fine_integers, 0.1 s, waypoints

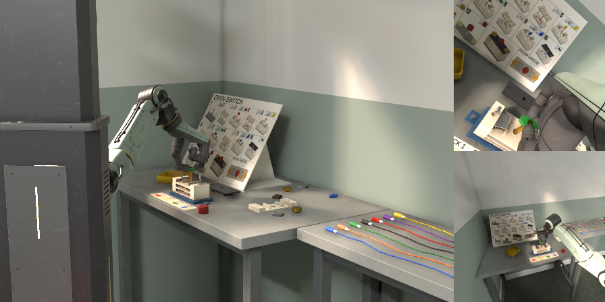R 528 -230 84, 1 -2 -100, 57 -82 3, 4, tips 22 39 129, 24 70 131, 8 54 78, -14 50 69. Base. Camera -1562 -491 545, 98 7 -19, 7 -100 0
52827,-23015,8431,29742,9288,83,386,2198,3884,12856,2414,7008,13095,798,5352,7756,-1369,5031,6944,0,0,0

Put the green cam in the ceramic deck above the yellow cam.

52827,-23015,5031,29741,9293,85,13,2244,4261,12727,2423,6719,12937,799,5355,7748,-1367,5034,6936,20,0,9
